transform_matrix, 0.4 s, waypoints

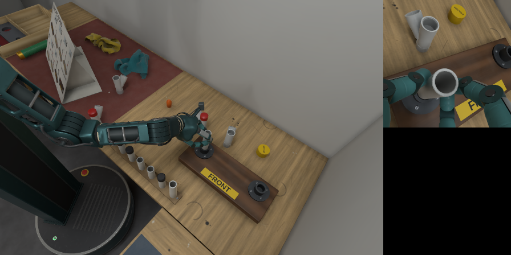R 639 144 137, 70 12 -70, 17 -98 0, 16, tips 0 -31 155, 7 4 152, -8 5 152. Base. Camera 606 -308 832, -4 58 -81, 99 14 6
matrix: 0.694 0.173 0.699 0.639 0.123 -0.985 0.122 0.144 0.710 0.002 -0.704 0.137; gripper: 0.016; thumb: 0.000 -0.031 0.155; index: 0.007 0.004 0.152; middle: -0.008 0.005 0.152
base: 0.000 0.000 0.000

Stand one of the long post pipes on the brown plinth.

matrix: 0.694 0.173 0.699 0.638 0.123 -0.985 0.122 0.143 0.709 0.001 -0.705 0.126; gripper: 0.001; thumb: 0.000 -0.005 0.144; index: -0.002 -0.001 0.147; middle: 0.006 -0.003 0.144
